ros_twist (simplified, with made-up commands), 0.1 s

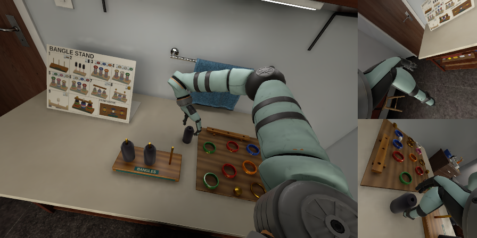R 472 -400 91, 0 0 -100, -99 -13 0, 59, tips 13 4 105, 17 75 105, 4 75 105. L 337 400 306, 0 0 -100, -100 0 0, 81, tips 13 10 103, 18 -89 104, 3 -90 105. Base. Head -37 31. Camera 188 -53 521, 55 -51 -66, -58 -80 14

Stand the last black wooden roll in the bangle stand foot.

right_twist: {linear: {x: -0.001, y: -0.001, z: -0.080}, angular: {x: 0.00, y: 0.00, z: 0.00}}
right_gripper: {position: 0.059}
right_thumb: {thumb_x: 0.000, thumb_y: 0.000, thumb_z: 0.000}
right_index: {index_x: 0.000, index_y: 0.000, index_z: 0.000}
right_middle: {middle_x: 0.000, middle_y: 0.000, middle_z: 0.000}
left_twist: {linear: {x: 0.000, y: 0.000, z: 0.000}, angular: {x: 0.00, y: 0.00, z: 0.00}}
left_gripper: {position: 0.081}
left_thumb: {thumb_x: 0.000, thumb_y: 0.000, thumb_z: 0.000}
left_index: {index_x: 0.000, index_y: 0.000, index_z: 0.000}
left_middle: {middle_x: 0.000, middle_y: 0.000, middle_z: 0.000}
cmd_vel: {linear: {x: 0.000, y: 0.000}, angular: {z: 0.00}}
head: {pan: 0.00, tilt: 0.00}
